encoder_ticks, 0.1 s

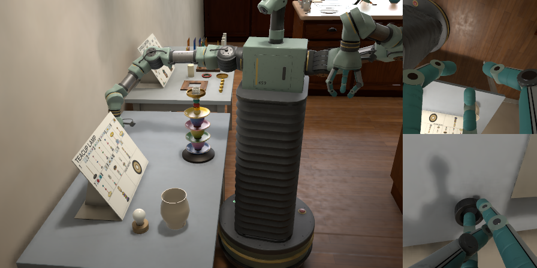R joints 60 92 -98 68 -80 53 151, 289 -733 783, 20 -3 -98, 93 -32 19, 30, tips 0 34 130, 13 13 156, -15 8 155. L joints 124 48 -90 97 -120 144 53, 437 273 1199, 0 0 -100, 57 82 0, 41, tips 0 28 146, 25 -15 146, -25 -15 146. Torso joints 352. Base. Camera 1765 152 1704, -85 -25 -47, -27 96 -3
2731,3098,932,2819,1138,2647,3762,30,0,34,130,13,13,156,-15,8,155,3455,2591,1022,3153,683,3683,2649,41,0,28,146,25,-15,146,-25,-15,146,352,0,0,2048

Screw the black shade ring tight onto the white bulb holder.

2739,3086,954,2790,1099,2712,3631,30,0,34,130,13,12,156,-15,8,155,3455,2591,1022,3152,683,3683,2649,41,0,28,146,25,-15,146,-25,-15,146,352,0,0,2048
